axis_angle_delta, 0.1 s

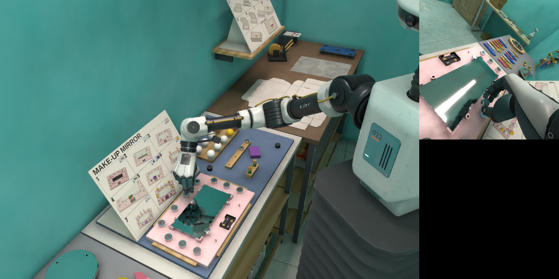R 401 -470 96, -1 3 -100, 58 81 2, 13, tips 15 32 125, 24 61 125, 7 59 126, -10 42 56, -22 42 51. Base. Camera 664 447 1024, -28 -75 -60, -93 37 -3

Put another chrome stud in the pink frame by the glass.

position: 4.3 3.7 -0.4; rotation: -0.18 -0.12 -0.98 3.1; gripper: 0.0; thumb: 0.1 1.3 -0.3; index: -0.2 -0.7 -0.2; middle: 0.0 -0.7 -0.3; ring: 0.0 0.1 0.0; little: 0.0 0.0 0.0
base: 0.0 0.0 0.0
